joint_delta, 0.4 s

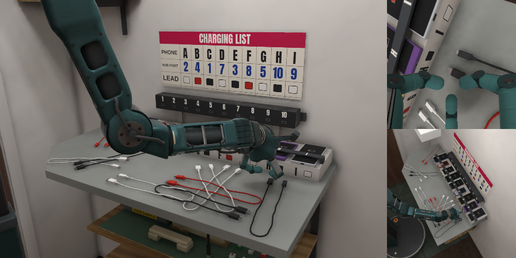R joints 15 10 75 61 -34 112, 589 -38 42, 48 15 -87, -83 -25 -50, 26, tips 0 -21 136, 18 11 136, -18 11 136. Torso joints 811. Base. Camera -127 -645 491, 57 76 -33, 79 -61 -3

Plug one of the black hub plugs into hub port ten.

R482542368618580369499t500500500i500500500m500500500 B500500500
